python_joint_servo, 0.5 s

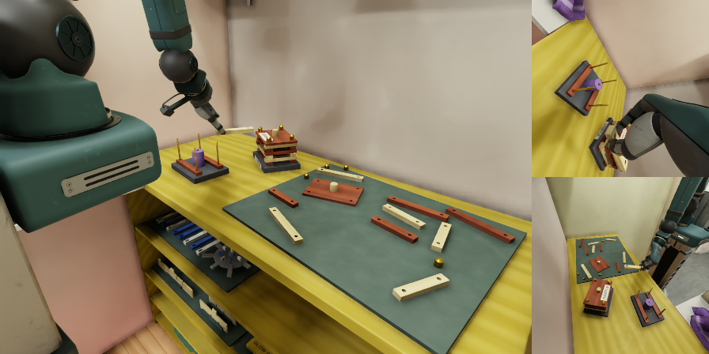R joints -20 28 140 -36 -46, 492 147 182, 45 -29 -84, 57 82 2, 7, tips 15 31 124, 15 61 126, 7 45 62. Torso joints 756. Base. Camera -106 -461 424, 72 55 -42, 60 -80 -1
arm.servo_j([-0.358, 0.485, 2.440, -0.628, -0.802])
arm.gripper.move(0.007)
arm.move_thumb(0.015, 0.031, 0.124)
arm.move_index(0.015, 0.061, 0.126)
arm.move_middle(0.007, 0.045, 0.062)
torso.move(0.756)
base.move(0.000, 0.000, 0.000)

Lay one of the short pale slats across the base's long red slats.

arm.servo_j([-0.568, 0.578, 2.224, -0.515, -0.812])
arm.gripper.move(0.000)
arm.move_thumb(0.016, 0.040, 0.122)
arm.move_index(0.016, 0.053, 0.123)
arm.move_middle(0.006, 0.045, 0.062)
